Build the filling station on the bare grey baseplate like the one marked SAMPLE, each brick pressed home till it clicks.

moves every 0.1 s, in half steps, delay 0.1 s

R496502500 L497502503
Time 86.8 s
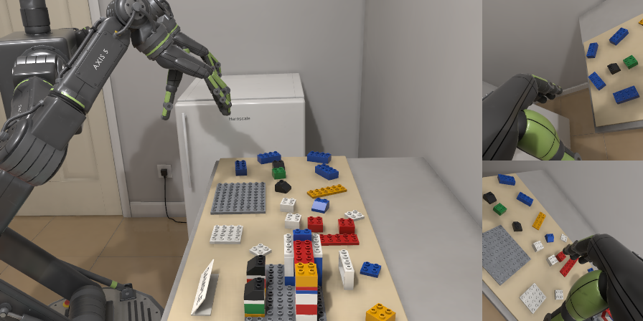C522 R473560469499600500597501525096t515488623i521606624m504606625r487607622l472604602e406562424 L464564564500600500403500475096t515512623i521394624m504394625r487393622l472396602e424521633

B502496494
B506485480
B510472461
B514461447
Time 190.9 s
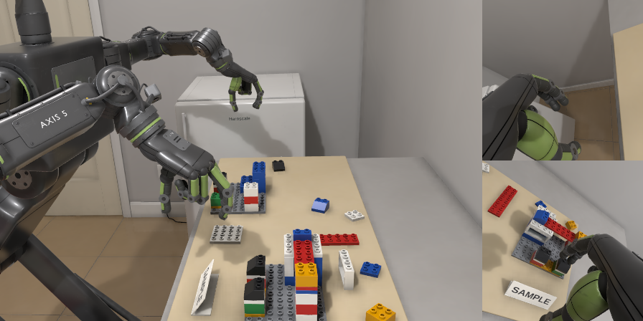C522 R476586413500600500598500478083t514497624i523596626m506596626r490540566l478539559e394553367 L498588583500600500408500460052t515487624i524420625m506420625r490460566l479461560e417545629

hold
hold
L496500498
L495500497
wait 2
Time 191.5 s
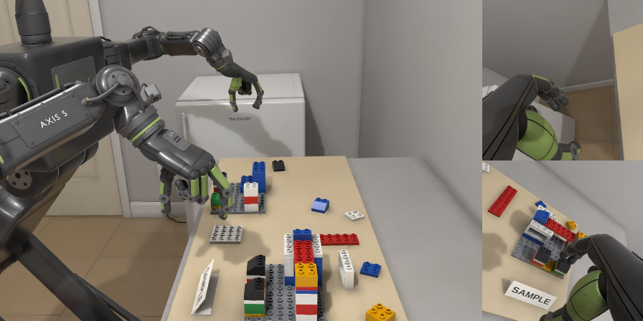C522 R475586413500600500598500478083t514497624i523596626m506596626r490540566l478539559e394553367 L498588583500600500408500460052t515487624i524420625m506420625r490460566l479461560e417545629

hold
B500500496
B500501483
B500503465
B500504449
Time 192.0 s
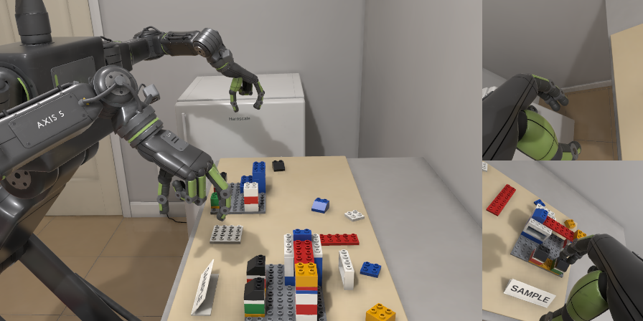C522 R474586411500600500597500476083t514497624i523596626m506596626r490540566l478539559e392553367 L499588581500600500407500462052t515487624i524420625m506420625r490460566l479461560e420545628

B500505440
B500505437
B500505439
B500504448
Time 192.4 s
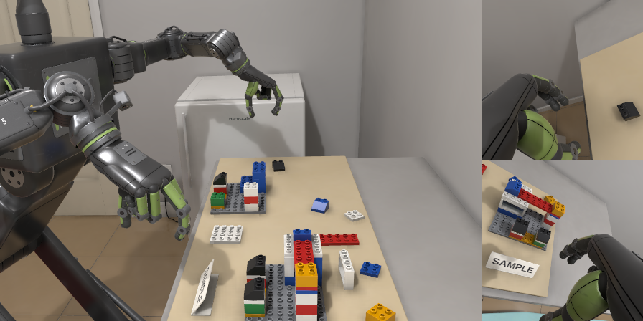C522 R458586398500600500592500460083t514497624i523596626m506596626r490540566l478539559e370553368 L512588561500600500402500478052t515487624i524420625m506420625r490460566l479461560e441545622

B499503463
L499498493 B499502480
hold
hold
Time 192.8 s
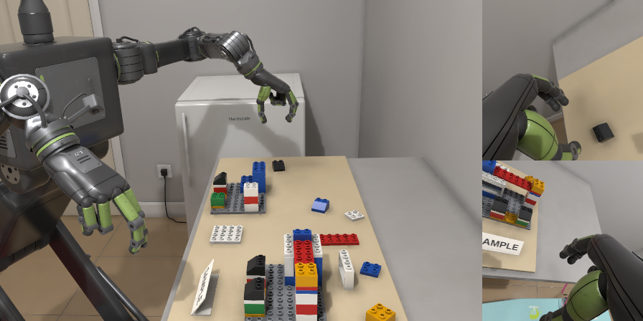C522 R446585393500600500586500450083t514497624i523596626m506596626r490540566l478539559e354553372 L518589548500600499401500490052t515487624i524420625m506420625r490460566l479461560e457545614

hold
hold
hold
hold
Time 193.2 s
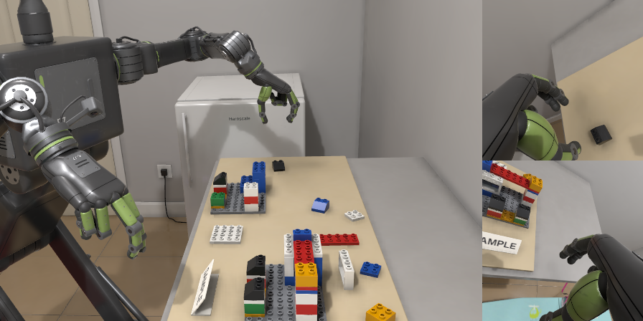C522 R446586391500600500586500450083t514497624i523596626m506596626r490540566l478539559e354553372 L519589547500600500401500490052t515487624i524420625m506420625r490460566l479461560e458545614

hold
L496502498
L496514498
L496530498
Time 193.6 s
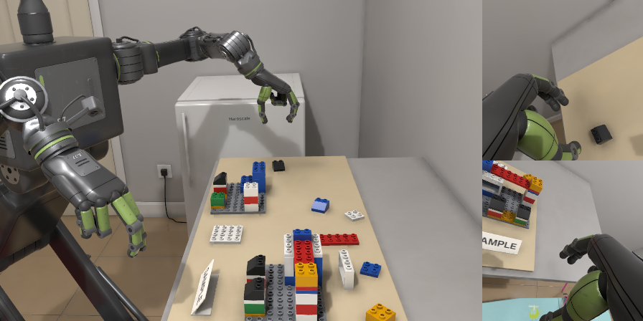C522 R446586392500600500586500450083t514497624i523596626m506596626r490540566l478539559e354553372 L518589547500600500401500490052t515487624i524420625m506420625r490460566l479461560e458545614

L498552499
L498570499
L498572499501500498500
L497562497
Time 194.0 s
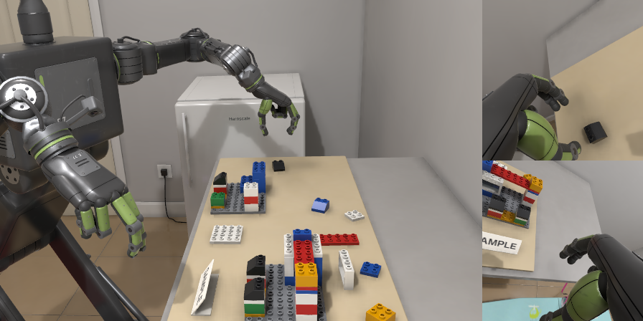C522 R446586392500600500586500450083t514497624i523596626m506596626r490540566l478539559e354553372 L519600547500600500401500490052t515487624i524420625m506420625r490460566l479461560e458546614

L497546497
L496532498
L496516500
hold
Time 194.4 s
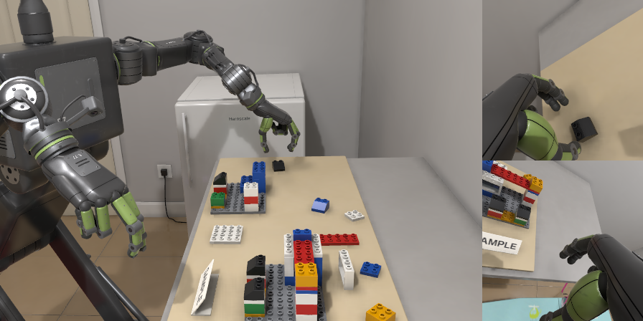C522 R446586392500600500586500450083t514497624i523596626m506596626r490540566l478539559e354553372 L519610547500600500400500490052t515487624i524420625m506420625r490460566l479461560e460546613

hold
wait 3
L499496497
hold
hold
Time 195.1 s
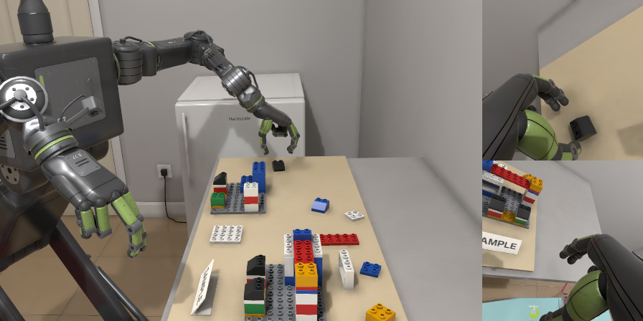C522 R446586392500600500586500450083t514497624i523596626m506596626r490540566l478539559e354553372 L519611547500600500401500490052t515487624i524420625m506420625r490460566l479461560e460546613

hold
L495526497t500497500i500501500m500501500
L495552497t501486499i500507500m500506500r500499498l500500498
L496554498t501496500i500502500m500501500r500499500l500500499
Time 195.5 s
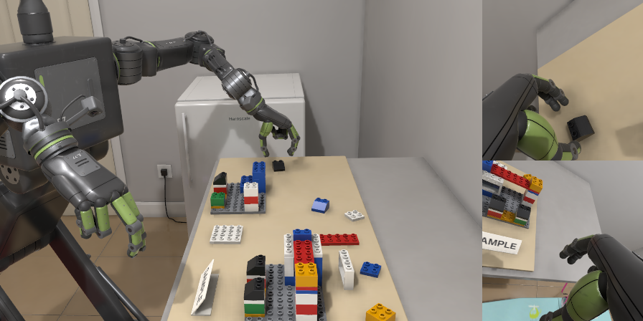C522 R446586392500600500586500450083t514497624i523596626m506596626r490540566l478539559e354553372 L518615546500600500401500490050t515486624i524420625m506420625r490460566l479461560e460547612

L496536498t501485498i499508499m500507499r500500498l500500498
L496516500t500504501i500501500m500501501r500500501l500500501
L496504500i500500501
Li501498501
